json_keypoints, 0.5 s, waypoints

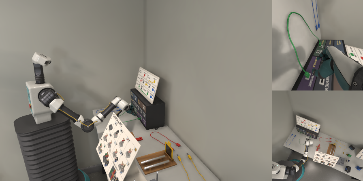R 662 -322 88, 67 -17 -72, 26 96 2, 21, tips 15 21 124, 15 72 125, 7 43 74, -10 40 66, -22 39 60. Base. Camera -176 -1496 824, 56 76 -33, 80 -60 -2
{"arm": {"points": [580.9, -301.5, 174.4, 656.3, -341.7, 87.7, 667.2, -301.9, 88.5], "thumb": [14.8, 21.3, 124.3], "index": [14.7, 72.0, 125.0], "middle": [6.6, 43.2, 73.8], "ring": [-10.2, 39.9, 65.8], "little": [-21.6, 38.8, 59.7]}, "base": [0.0, 0.0, 0.000]}

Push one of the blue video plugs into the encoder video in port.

{"arm": {"points": [574.4, -247.8, 191.9, 654.8, -282.3, 107.3, 663.3, -242.1, 108.9], "thumb": [14.9, 21.4, 124.3], "index": [14.6, 71.8, 124.9], "middle": [6.5, 43.6, 73.6], "ring": [-10.3, 40.6, 64.9], "little": [-21.4, 38.6, 59.8]}, "base": [-0.5, -0.1, 0.001]}
